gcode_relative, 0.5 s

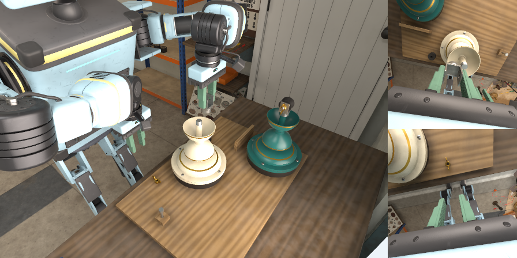R 265 -5 968, 0 0 -100, 1 -100 0, 29. L 410 163 1107, -1 1 -100, -1 -100 -1, 33. Base. Camera 773 -351 1529, -48 60 -65, 78 62 -1

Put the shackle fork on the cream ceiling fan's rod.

T2 G91 G1 X-1.1 Y-29.5 Z-4.7 A-0.2 B-0.2 C0.5 S0.0
